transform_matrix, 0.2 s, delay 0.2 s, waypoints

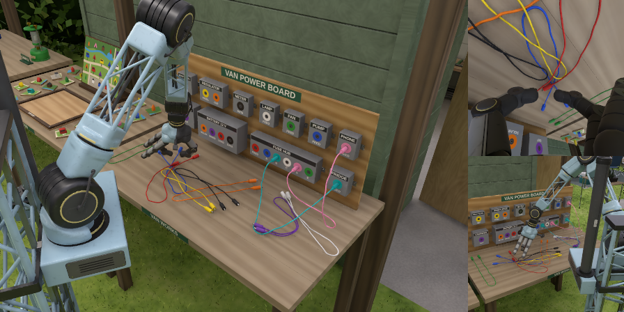R 423 480 99, -2 26 -96, -94 32 11, 26, tips 0 -26 158, 30 125 157, 0 24 160, -30 125 157. Base. Camera 178 -888 985, 29 79 -54, 94 -34 1
matrix: -0.335 -0.942 -0.021 0.423 -0.911 0.318 0.263 0.480 -0.241 0.107 -0.965 0.099; gripper: 0.026; thumb: 0.000 -0.026 0.158; index: 0.030 0.125 0.157; middle: 0.000 0.024 0.160; ring: -0.030 0.125 0.157
base: 0.000 0.000 0.000

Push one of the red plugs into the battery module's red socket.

matrix: -0.694 -0.704 0.155 0.467 -0.657 0.706 0.264 0.521 -0.295 0.081 -0.952 0.107; thumb: 0.000 -0.025 0.158; index: 0.030 0.124 0.156; middle: 0.000 0.024 0.161; ring: -0.030 0.124 0.157
base: 0.000 0.000 -0.001
